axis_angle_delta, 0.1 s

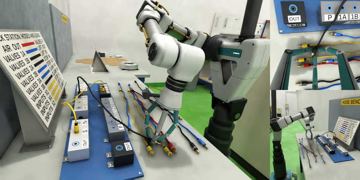R 477 137 15, 17 -12 -98, -56 -83 0, 27, tips 0 -20 199, 17 10 199, -17 10 199. Base. Camera 682 523 354, -29 -89 -35, -96 29 6

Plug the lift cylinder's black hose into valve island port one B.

position: 0.0 0.0 -0.1; gripper: 2.2; thumb: 0.0 0.4 0.0; index: -0.2 -0.2 0.0; middle: 0.3 -0.1 0.0
base: 0.0 0.0 0.0
